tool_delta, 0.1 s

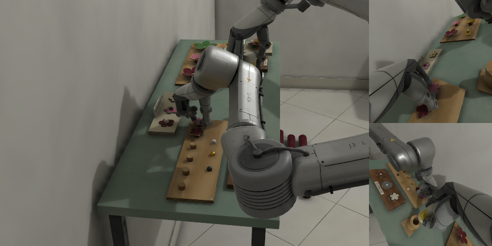R 142 492 1117, 0 100 0, -97 0 -26, 28, tips 15 26 135, 26 69 136, 6 72 135, -11 64 131. L 6 623 1065, 8 99 7, 68 0 -73, 9, tips 17 -32 122, 18 -67 124, 7 -47 80, -10 -43 71. Camera 645, -2 51 86, 100 5 0

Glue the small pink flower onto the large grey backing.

R500500500500500500485t500508498i499494498m500498500r500500500 L500500501500500500491t500494498i501505497m500500496r500500497
